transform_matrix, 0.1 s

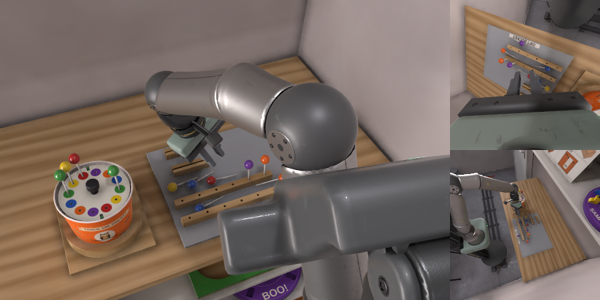R 473 36 221, -1 -41 -91, -40 84 -37, 18. Camera -118 286 944, 61 -28 -74, -39 -92 3
matrix: -0.917 -0.399 -0.015 0.473 -0.358 0.837 -0.413 0.036 0.177 -0.374 -0.911 0.221; gripper: 0.018

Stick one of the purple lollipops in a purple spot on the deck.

matrix: -0.778 -0.628 -0.025 0.462 -0.543 0.692 -0.475 0.006 0.315 -0.356 -0.880 0.185
